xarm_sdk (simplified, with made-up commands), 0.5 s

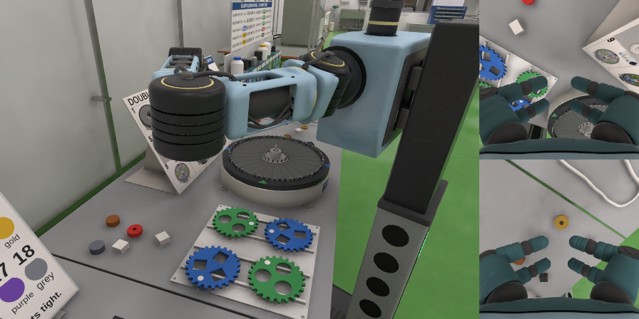R 401 -408 73, 0 0 -100, -61 -79 0, 24, tips 19 -20 109, 19 20 109, -19 20 109, -19 -20 109. L 340 306 155, 1 -1 -100, 81 -59 1, 28, tips 19 22 109, 19 -22 109, -19 -22 109, -19 22 109. Base. Camera -170 751 503, 55 -69 -47, -77 -64 3
right.set_servo_cartesian([401.4, -407.6, 72.9, 179.7, 0.1, -37.8])
right.set_gripper_position(183)
right.move_thumb(18.6, -20.3, 108.9)
right.move_index(18.6, 20.0, 109.0)
right.move_middle(-18.6, 20.0, 109.0)
right.move_ring(-18.6, -20.0, 109.0)
left.set_servo_cartesian([340.4, 305.6, 154.8, 179.3, 0.2, 53.8])
left.set_gripper_position(211)
left.move_thumb(18.6, 21.9, 108.9)
left.move_index(18.6, -22.0, 109.1)
left.move_middle(-18.6, -22.0, 108.9)
left.move_ring(-18.6, 22.0, 109.2)
base.move(0.0, 0.0, 0.0)

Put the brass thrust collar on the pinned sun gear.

right.set_servo_cartesian([410.0, -422.5, 31.4, 179.9, -0.3, -38.7])
right.move_thumb(18.6, -20.0, 109.3)
right.move_index(18.6, 20.0, 109.3)
right.move_middle(-18.6, 19.9, 109.4)
right.move_ring(-18.6, -19.9, 109.4)
left.set_servo_cartesian([340.6, 309.3, 154.4, 179.7, -0.2, 53.9])
left.set_gripper_position(212)
left.move_thumb(18.6, 21.7, 108.9)
left.move_index(18.6, -22.1, 109.0)
left.move_middle(-18.6, -22.0, 108.8)
left.move_ring(-18.6, 22.1, 109.1)
